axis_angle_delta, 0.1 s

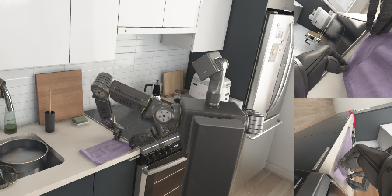R 285 334 923, 41 47 -78, -65 75 11, 0, tips 10 40 104, 17 39 104, 3 40 107, -11 38 102, -23 40 92. L 378 428 924, 14 6 -99, -73 68 -6, 0, tips 11 -31 105, 17 -41 105, 4 -42 106, -11 -38 103, -23 -40 92. Camera -1170 345 1739, 94 -4 -33, 0 -99 11

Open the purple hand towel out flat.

right position: 0.1 0.1 -0.2; rotation: -0.98 -0.20 -0.09 0.2; thumb: 0.4 1.5 -0.6; index: -0.1 -0.9 -0.4; middle: 0.1 -0.7 -0.3; ring: 0.0 0.1 0.1; little: 0.0 0.0 0.0
left position: 0.1 0.1 -0.3; rotation: -0.89 -0.44 -0.12 0.2; gripper: 0.0; thumb: 0.3 -2.0 -0.7; index: 0.0 1.0 -0.3; middle: -0.1 0.6 -0.3; ring: 0.0 0.0 0.0; little: 0.0 0.0 0.0
